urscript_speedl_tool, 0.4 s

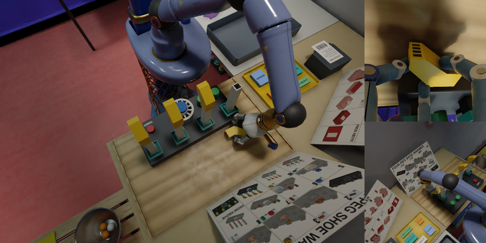R 186 678 251, -28 94 18, -95 -26 -15, 37, tips 0 -26 145, 26 15 146, -21 10 145. Base. Camera 726, -6 92 40, 100 6 0

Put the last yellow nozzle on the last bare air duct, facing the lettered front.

speedl(in_tool([-0.049, 0.075, -0.180, -0.39, -0.38, -1.15]), a=5)
rq_move(214)
set_thumb([0.000, -0.005, 0.003])
set_index([0.004, 0.002, 0.003])
set_middle([-0.005, -0.003, 0.003])
set_base([0.000, 0.000, 0.000])
